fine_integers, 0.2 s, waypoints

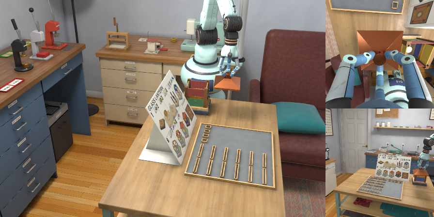R 447 175 1098, 13 0 -99, -46 -89 -6, 24, tips 0 -21 146, 17 10 146, -17 10 146. Base. Camera 2115 244 1780, -85 -21 -48, -24 97 0
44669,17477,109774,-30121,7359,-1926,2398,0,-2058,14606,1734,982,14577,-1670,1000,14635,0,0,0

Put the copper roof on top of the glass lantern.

44407,16615,109774,-30120,7359,-1928,932,0,31,13519,-681,-594,12975,904,-576,12934,-2,-1,0
